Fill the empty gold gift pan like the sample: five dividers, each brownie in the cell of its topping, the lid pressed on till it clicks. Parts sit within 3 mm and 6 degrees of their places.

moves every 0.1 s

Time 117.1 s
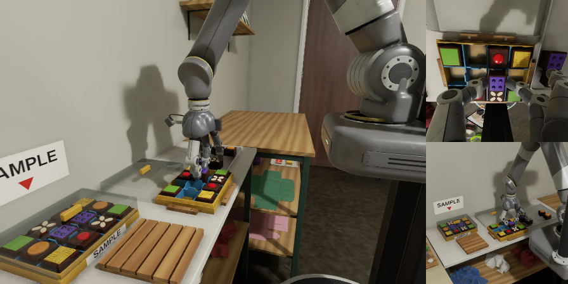C516 R490565416501600503531497595034t500470676i530606670m500528678r470605670e544415399

R500502500500500501500
R500500500
hold
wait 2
R500500500t500502500m500497500
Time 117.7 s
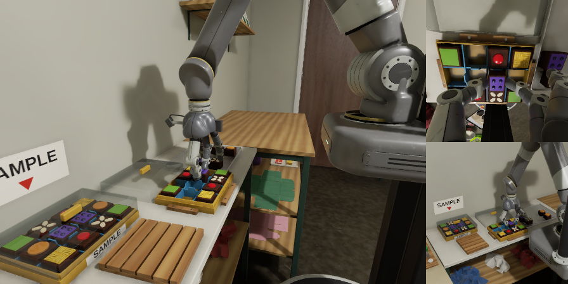C516 R490565416501600503531497595034t500470676i530606670m500528678r470605670e544415399

R500501501t500501500m500499500
Rt500498500m500502500
R500501500t500497500m500503500
Rt500496500m500504500
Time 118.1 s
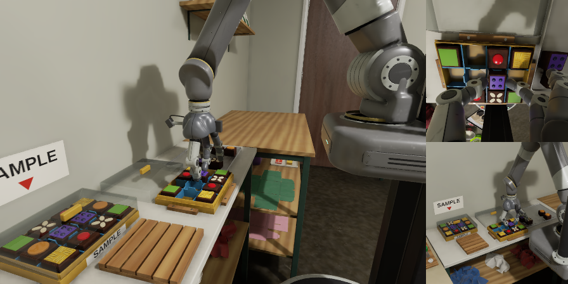C516 R490566416501600503531497595038t500469676i530606670m500530678r470605670e544415399

R500498500t500493500i500505497m500506500r500505497
R500491500i500512493m500506500r500511493
R501486503t500495500i500515490r500515490
R508486520500501500500i500512491r500513491
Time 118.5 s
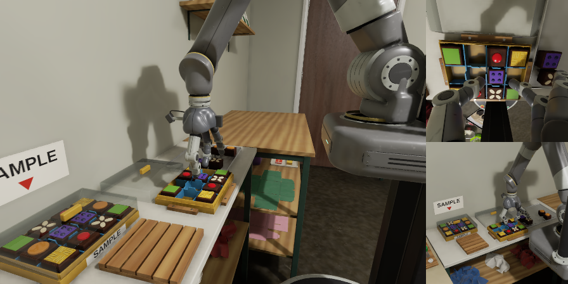C516 R490563417500600503531497595050t500463676i530617664m500536678r470615664e546414399

R514489540r500508494
R519493552i500505496r500505496
R521496557500502499500
R521499559
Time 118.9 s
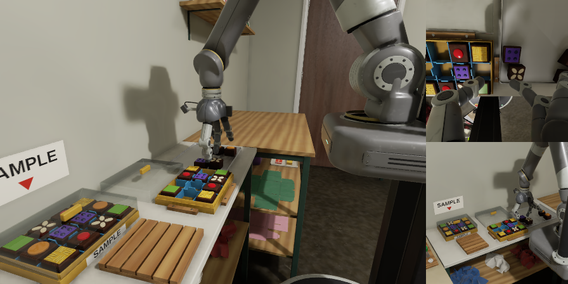C516 R500559441501600503534497594052t500461676i530624658m500537678r470624657e552412407

R521501560500502500500
R522502559i500501499
R522503559501502500500e504507530
R521506558
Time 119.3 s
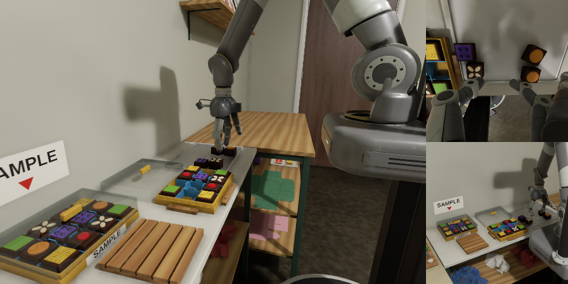C516 R510560467501600503536497593052t500461676i530625657m500537678r470625657e554414419

R520509557500501500500
R517511547500501500500
R513511535501501500500
R507507519
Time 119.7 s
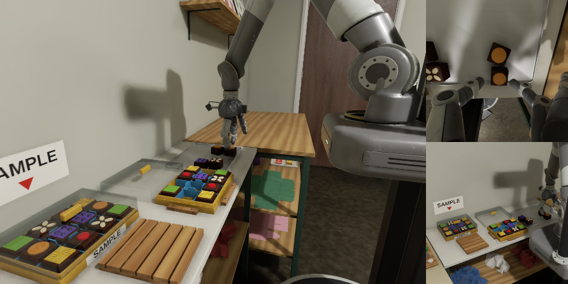C516 R517565486501600502537497593052t500461676i530625657m500537678r470625657e554420432

hold
hold
hold
R500506500t500504500m500496500
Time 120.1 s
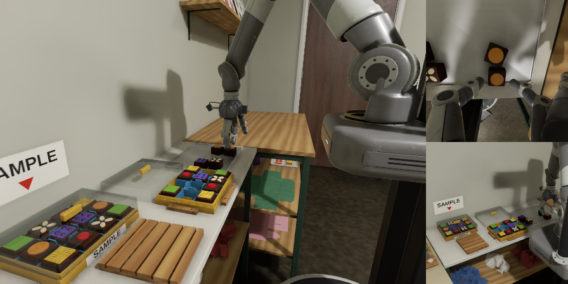C516 R517565486501600503537497593052t500461676i530625657m500537678r470625657e554420433

R500511500500501500500t500505500m500495500
R500511499t500505500m500495500
R500508499t500505500m500495500
R500504500t500505500m500495500
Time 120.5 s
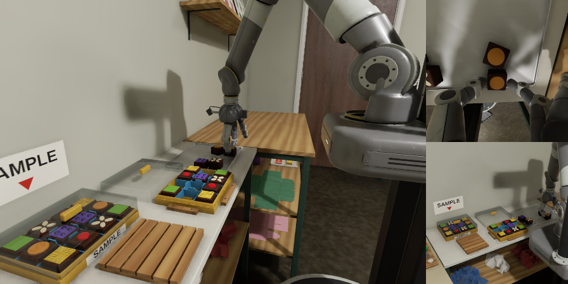C516 R517570486501600503538497593041t500467676i530625657m500531678r470625657e552422435

Rt500505500m500495500
R500500500t500501500m500498500
Rt500503499i500495504m500494498r500497502
Ri500493506r500494505
Rt500505499i500493506m500493498r500493506
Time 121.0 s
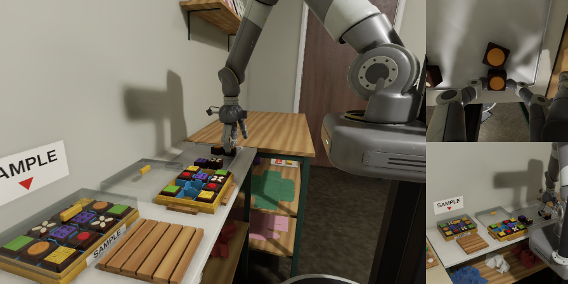C516 R517570486501600503538497593037t500468676i530621660m500529678r470621660e551422435

R500498500i500492506r500492506
R500496500i500492506r500492506
R500491500i500493505r500494505
R500486500i500493504r500493504
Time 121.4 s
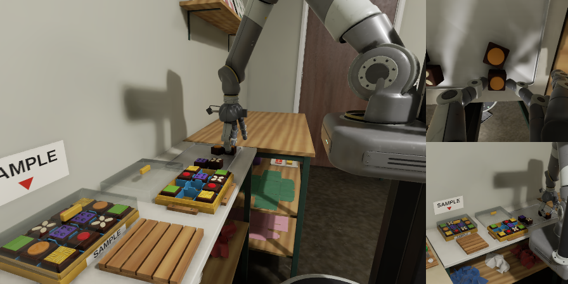C516 R517568486501600503538497593035t500469676i530612667m500528678r470613666e552421434

R500481500r500496502
R499478496i500496502r500499501
R493482478m500494499r500497502
R485488457500499500500
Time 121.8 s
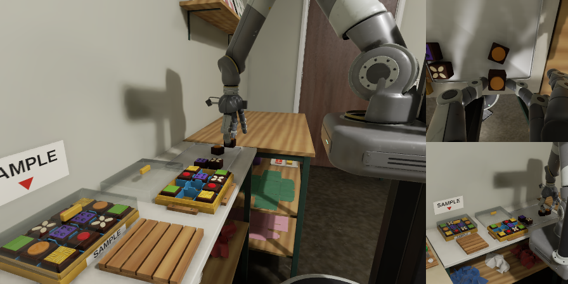C516 R516559482501600503538497593035t500470676i530607670m500528678r470610669e555417428

R480492442i500499501r500501499
R478495437500498499500t500504499i500499501r500500499
R477497435
R477498434499498500500r500497501
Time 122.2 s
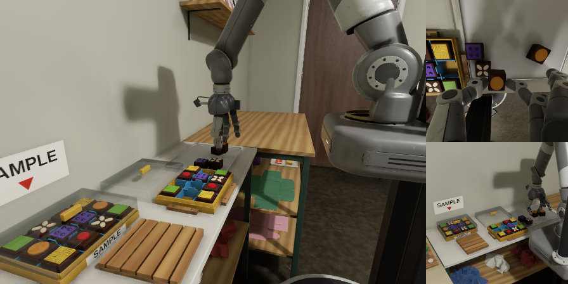C516 R506557455501600504536496593034t500470676i530606671m500527678r470607670e554412413

R478499434e499496476
R478500434500498500500e497498478
R477501435e493500477
R477502434499499500500
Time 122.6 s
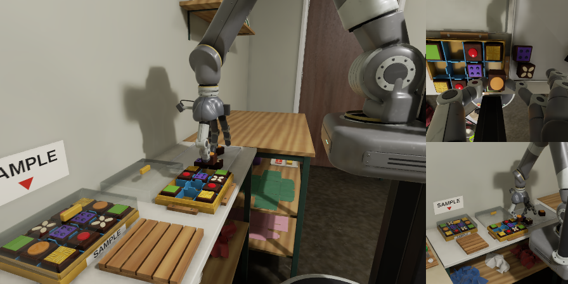C516 R495557426501600504533496594034t500470676i530606671m500527678r470605671e553411402

R477504434499498500500
R477505437
R481507445499499500500
R485508457499499501500
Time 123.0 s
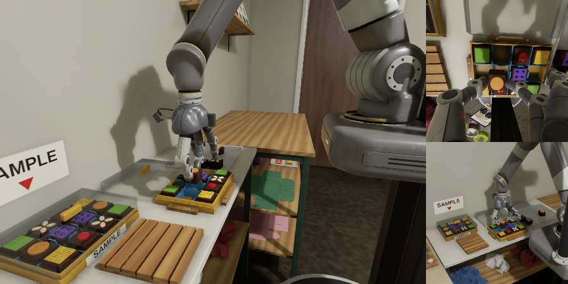C516 R486559401501600504532496595034t500470676i530606671m500527678r470605671e546414391

R493505477
R498501494
hold
hold
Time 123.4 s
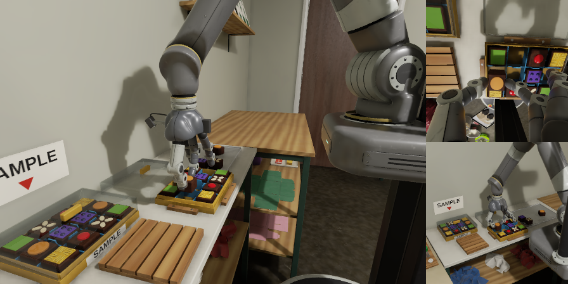C516 R482561393501600503531497595033t500470676i530605671m500527678r470605671e544415389

R500500500
hold
R500502500
R500506500
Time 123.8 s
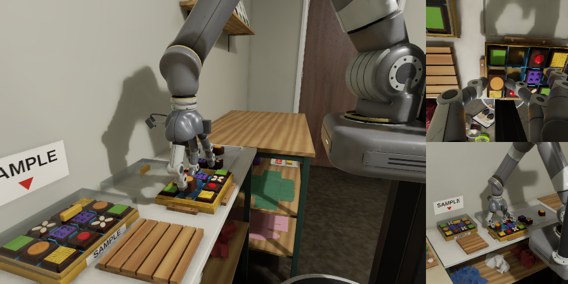C516 R482561393501600503531497595033t500470676i530605671m500527678r470605671e544415389

R501509500
R501511500
R500508500
hold
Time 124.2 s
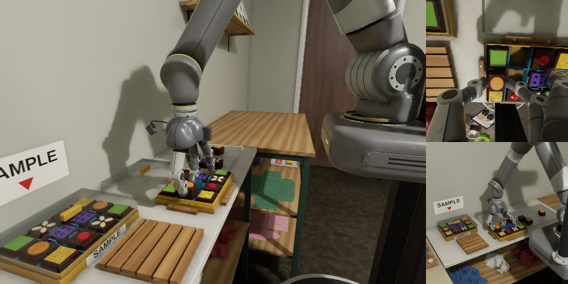C516 R483565393501600503531497595033t500470676i530605671m500527678r470605671e541417389

R500501500
hold
hold
R500499500
hold
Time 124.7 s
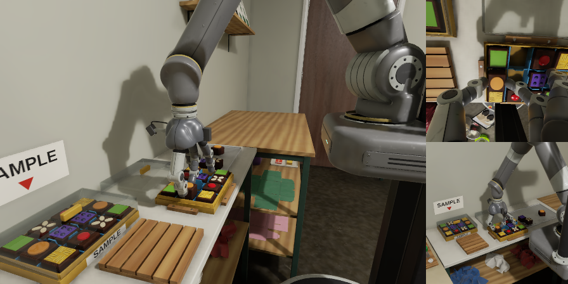C516 R483565392501600503531497595033t500470676i530605671m500527678r470605671e541417389

R500499501
hold
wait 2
Rt500502499m500497499
R501501499t500501500m500499500
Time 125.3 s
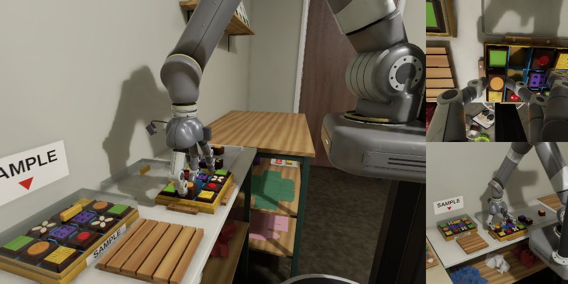C516 R483565393501600503531497595034t500470676i530605671m500527678r470605671e541417389

Rt500498500m500502500
R500501500t500497500m500503500
Rt500496500m500504500
R500498500t500492500i500505497m500507500r500506497
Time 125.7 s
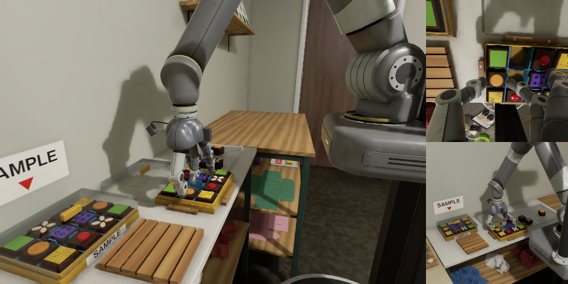C516 R483566393501600503531497595041t500467676i530606671m500531678r470605671e541417389

R500491500i500512492m500507500r500511493
R502486504t500495500i500515490r500513491
R507486521i500512491r500512491
R512488540i500508493r500509493
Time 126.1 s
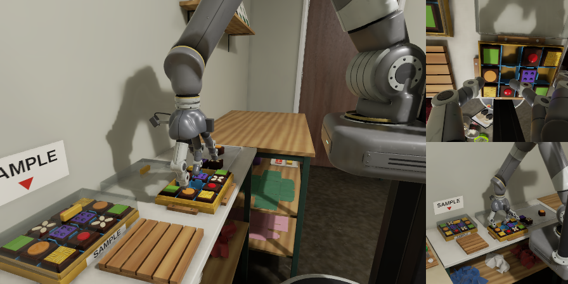C516 R484561396500600503531497595052t500461676i530619662m500537678r470618662e545414391

R515492553500501499500r500506495
R518497559500502499500i500503497
R518501560500502500500
R518503561r500501499
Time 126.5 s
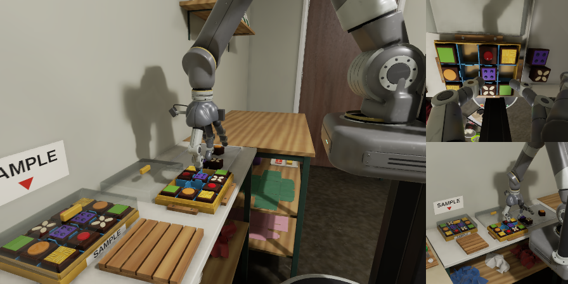C516 R493559425501600503533497594052t500461676i530624657m500537678r470624657e550412401

R518505560500502500500
R517508557e500505529
R515512549501501500500
R512513537
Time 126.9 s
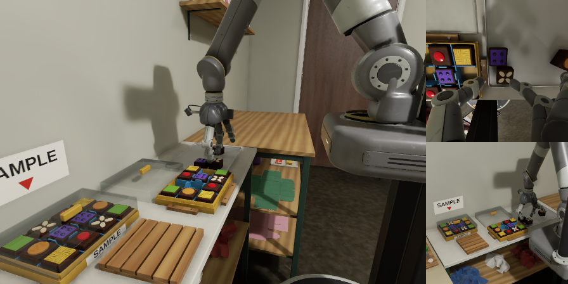C516 R501564448501600502535497594052t500461676i530624657m500537678r470624657e550414413

R506508519
hold
hold
hold
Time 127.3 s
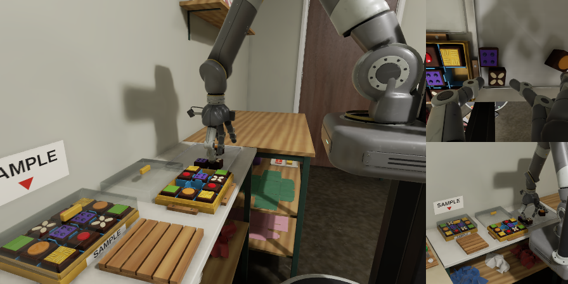C516 R502565451501600503535497594053t500461676i530624657m500537678r470624657e549416416

hold
hold
R500506500t500505500m500495500
R500511501
R499511501t500505500m500495500
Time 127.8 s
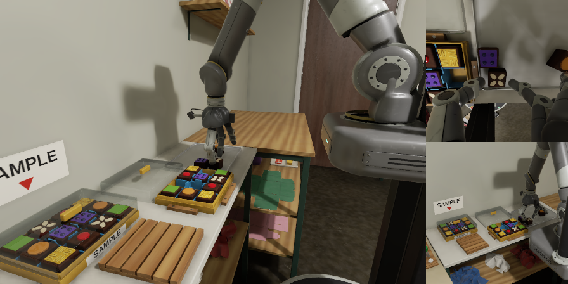C516 R502567451501600503535497594047t500464676i530624657m500534678r470624657e547417417

R500509500t500505500m500495500
Rt500505500m500495500
Rt500505500m500495500
Rt500501499m500497499
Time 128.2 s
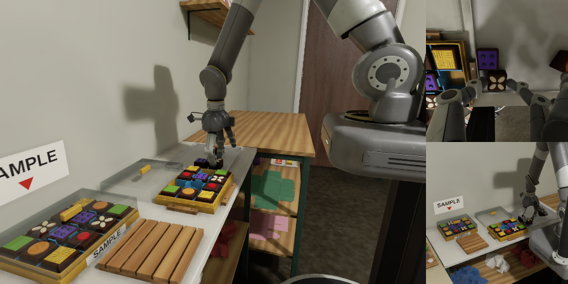C516 R502569451501600503535497594038t500468676i530624657m500530678r470624657e546418417

Rt500503499i500496504m500494498r500496504
Ri500494505r500494505
Rt500505499i500492506m500494499r500493506
R500499500i500492506r500492506
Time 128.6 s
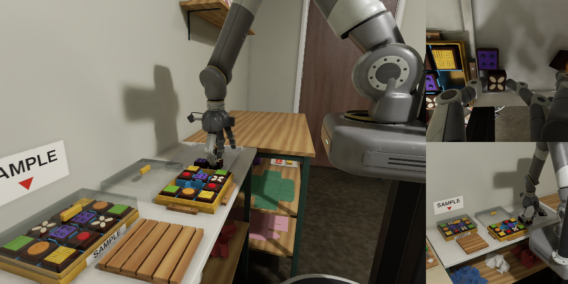C516 R502570451501600503535497594037t500468676i530617663m500528678r470618662e546418417

R500496500i500492506r500492506
R500491500i500493505r500492506
R500486500i500493505r500492505
R500480500t500504499i500494504m500494498r500494504
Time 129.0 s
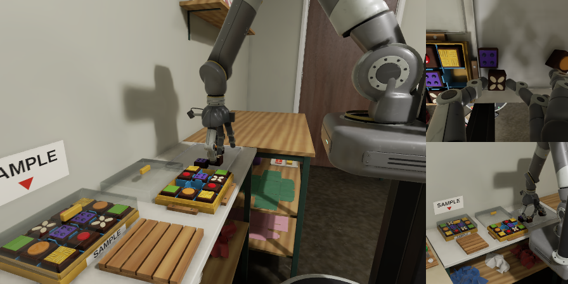C516 R502566451501600503535497594035t500469676i530610668m500528678r470610668e548416416

R498478498500498500500
R490481484500484500500
R480486468500469499500
R476492460500460499500
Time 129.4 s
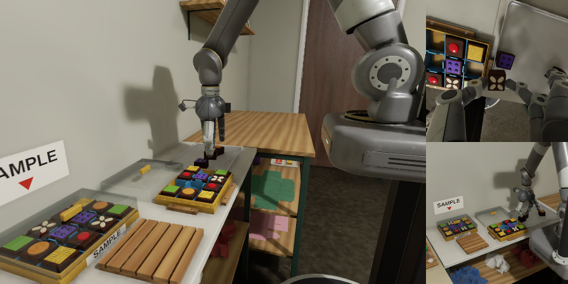C516 R497558444500600504511496599034t500469676i530606671m500527677r470607670e553412411

R475495459500456500500
R476498460500454500500
R476500461500454500500
R476502460499454500500
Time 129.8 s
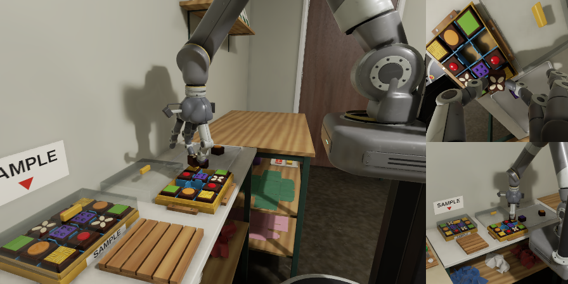C516 R484557424498600503437496577034t500470676i530606671m500527677r470606671e550413409

R476504460499455500500
R477508463499460500500e484511505
R480511468500468500500e484512505
R488507482500483501500e490507502
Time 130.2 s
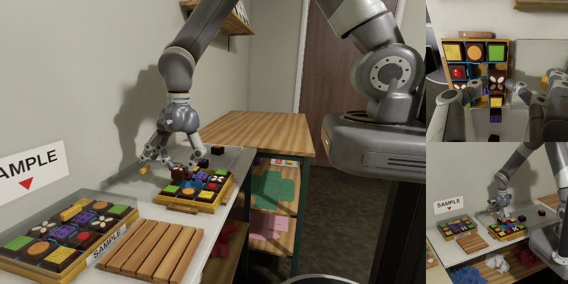C516 R475561409497600502405497532034t500470676i530606671m500527677r470606671e544417410

R497502494499495501500
hold
hold
hold
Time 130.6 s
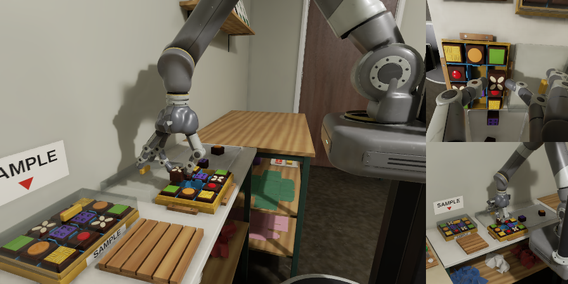C516 R474561409496600501405496530034t500470676i530606671m500527677r470606671e543418411

R500499500
R500501500
R500506500
R501510500
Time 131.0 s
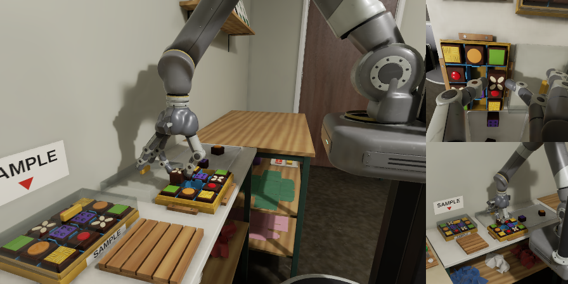C516 R474562408496600501405496531034t500470676i530606671m500527677r470606671e542418411

R501511500
R500509500
hold
hold
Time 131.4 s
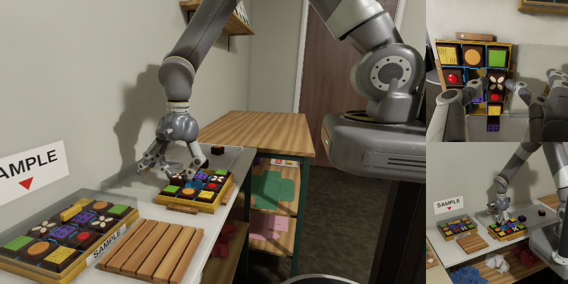C516 R474565408496600501405496531034t500470676i530606671m500527677r470606671e540420411

hold
hold
R501501500t500502500m500498500
Rt500501500m500499500
R500501500t500498500m500501500
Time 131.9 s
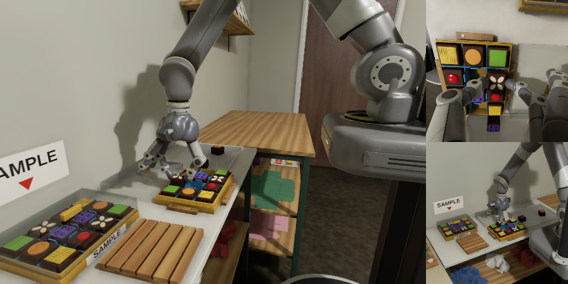C516 R475566408496600501405496531035t500470676i530606671m500528678r470606671e540420411

R500501500t500497500m500503500
R500500500t500496500m500504500
R500497500t500493500i500505497m500507500r500505497
R500491500i500512492m500506500r500511492
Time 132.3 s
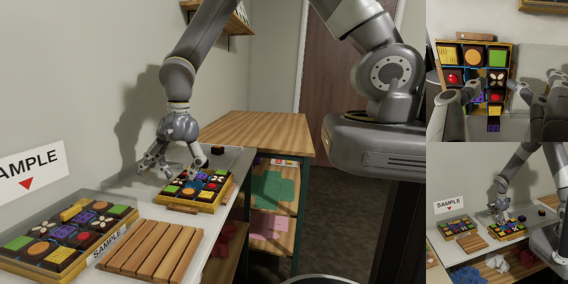C516 R475565408496600501405496531043t500465676i530607670m500532678r470607670e540420411

R501486503i500514490m500505500r500514490
R506486519i500512491r500512491
R512488537i500508493r500508494
R516493550r500504496
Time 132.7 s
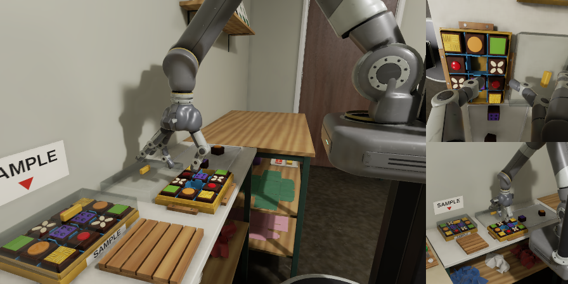C516 R478560417496600501405496531052t500461676i530623659m500536678r470622659e546417414

R517498556i500502498r500502498
R517504557500501499500r500502498
R517508555i500503497r500503497
R514513545i500505496r500505496
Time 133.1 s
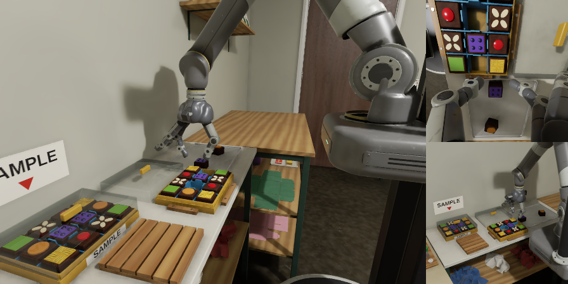C516 R486561441497600500405497531052t500461676i530621660m500537678r470622660e551417424

R511514534
R505509518r500503497
R501503505
hold
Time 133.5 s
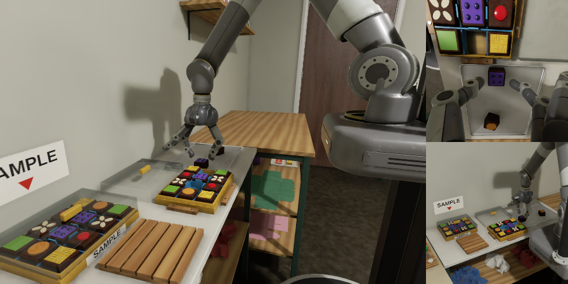C516 R489565451497600500405497531052t500461676i530623658m500537678r470625657e551420429

Ri500502498
R500500500t500504500i500501499m500496500
R500505500500501500500t500505500
R500511500t500505500m500495500
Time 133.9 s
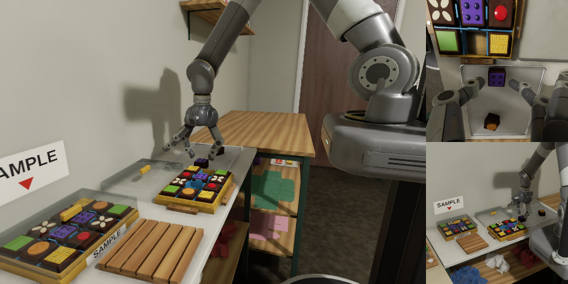C516 R489566450497600501405497532047t500463676i530623659m500534678r470625657e550420429

R500511501t500505500m500496500
R500508500t500505500m500496500
R500504499t500505500m500496500
Rt500501500m500499500
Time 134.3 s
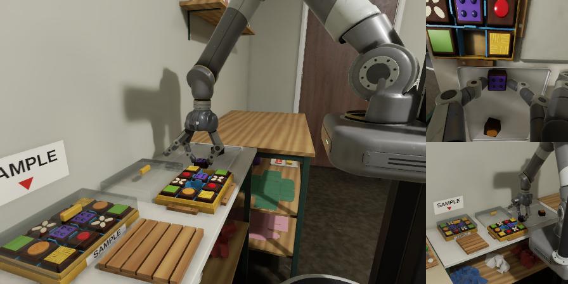C516 R489569451497600501405497532040t500468676i530623659m500531678r470625657e548422431

Rt500502499i500500499m500495499r500497503
Rt500503499i500497503m500494499r500493506
Rt500504499i500495504m500493499r500493506
Ri500496503m500494499r500492506
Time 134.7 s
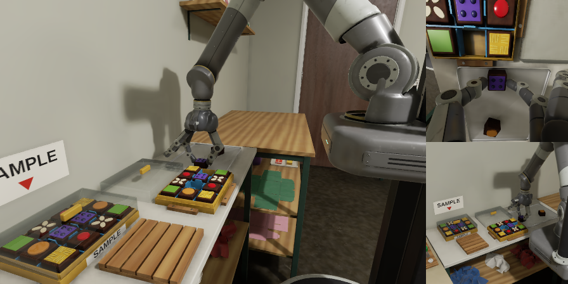C516 R489570450497600501405497532037t500469676i530619662m500529678r470619662e548422431

R500499500t500504499i500496503r500492506
R500496500i500495504r500492505
R500491500t500504499i500495504r500493505
R500486500i500497502r500494504
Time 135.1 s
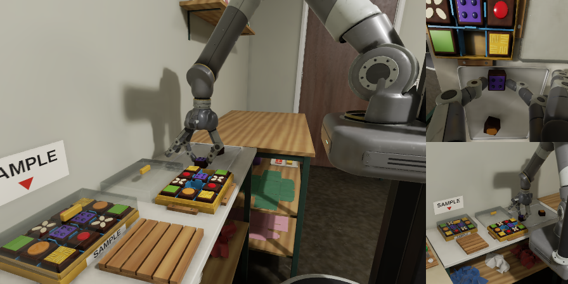C516 R489568450497600501405497532036t500469676i530613666m500528678r470610668e549421430

R500481500t500504499i500500499r500495503
R500478497
R500481481
R499485462500500500500
